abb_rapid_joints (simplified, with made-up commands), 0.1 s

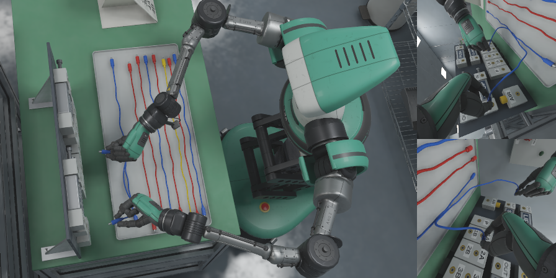R joints 111 22 -91 85 50 -41 -16, 709 47 123, 84 -16 -52, 19 98 0, 0, tips 14 36 124, 16 58 126, 7 45 63, -10 43 56, -22 42 51. L joints 134 60 -109 87 114 -33 -80, 708 264 195, 84 14 -53, -17 99 0, 0, tips 14 -36 124, 16 -57 126, 7 -45 63, -10 -43 56, -22 -42 51. Torso joints 157. Base. Camera 720 570 1592, -19 -33 -93, -97 20 13
T_ROB_R: MoveAbsJ [111.4,22.1,-91.2,84.7,49.8,-41.0,-16.3], v10, fine, tool0;
T_ROB_R: g_MoveTo 0.0;
T_ROB_R: Set_thumb [13.8,36.3,124.1];
T_ROB_R: Set_index [15.9,57.6,125.8];
T_ROB_R: Set_middle [6.7,44.9,63.0];
T_ROB_R: Set_ring [-10.0,43.2,56.1];
T_ROB_R: Set_little [-21.8,41.7,50.9];
T_ROB_L: MoveAbsJ [133.8,59.5,-109.5,87.4,114.4,-32.9,-80.1], v10, fine, tool0;
T_ROB_L: g_MoveTo 0.3;
T_ROB_L: Set_thumb [14.3,-35.9,124.3];
T_ROB_L: Set_index [15.8,-57.0,126.2];
T_ROB_L: Set_middle [6.5,-45.3,63.2];
T_ROB_L: Set_ring [-9.9,-42.6,56.3];
T_ROB_L: Set_little [-22.0,-42.1,51.2];
Set_torso [157.2];
Set_base [0.0,0.0,0.0];

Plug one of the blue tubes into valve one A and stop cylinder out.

T_ROB_R: MoveAbsJ [112.1,17.8,-93.0,73.9,66.3,-31.6,-34.7], v500, fine, tool0;
T_ROB_R: Set_thumb [15.7,48.7,120.1];
T_ROB_R: Set_index [17.9,44.6,120.8];
T_ROB_R: Set_middle [6.6,44.5,62.8];
T_ROB_R: Set_ring [-10.0,43.5,55.9];
T_ROB_R: Set_little [-21.4,41.6,51.4];
T_ROB_L: MoveAbsJ [125.1,54.4,-99.8,73.7,129.7,-41.5,-102.2], v600, fine, tool0;
T_ROB_L: g_MoveTo 0.0;
T_ROB_L: Set_thumb [16.4,-49.4,119.9];
T_ROB_L: Set_index [17.9,-43.5,121.5];
T_ROB_L: Set_middle [6.5,-45.4,63.2];
T_ROB_L: Set_ring [-10.0,-42.8,56.8];
T_ROB_L: Set_little [-21.5,-41.6,51.3];
Set_base [0.2,-0.1,0.0];
